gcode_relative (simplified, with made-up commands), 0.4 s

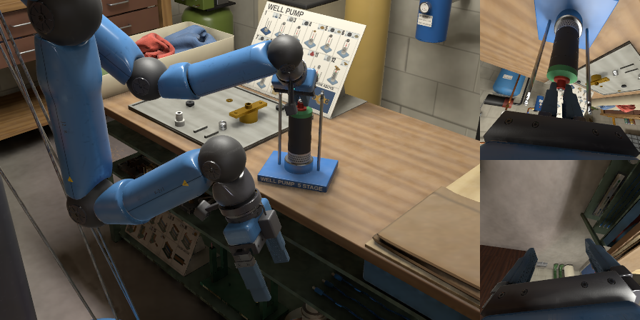R 293 -495 134, 24 -27 -93, 75 66 0, 94. L 637 -50 214, 50 45 -74, -67 74 0, 15. Base. Camera -105 -1170 794, 40 78 -49, 89 -46 -2

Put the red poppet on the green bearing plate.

T2 G91 G1 X-0.2 Y0.4 Z-0.6 A0.0 B0.0 C0.0 S30.0
